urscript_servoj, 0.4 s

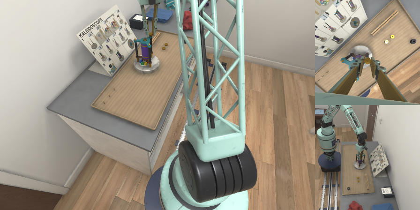R joints 25 37 92 0 51 -5, 775 -344 224, 0 -1 -100, -33 -94 0, 25. Torso joints 79. Base. Camera 37 166 718, 46 -35 -82, -61 -79 0
servoj([0.4308, 0.6408, 1.6063, -0.0053, 0.8903, -0.0886])
rq_move(219)
set_torso([0.079])
set_base([0.000, 0.000, 0.0000])

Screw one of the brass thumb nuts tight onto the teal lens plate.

servoj([0.4302, 0.6423, 1.6033, -0.0073, 0.8950, 0.5714])
rq_move(230)
set_base([0.000, 0.000, -0.0001])
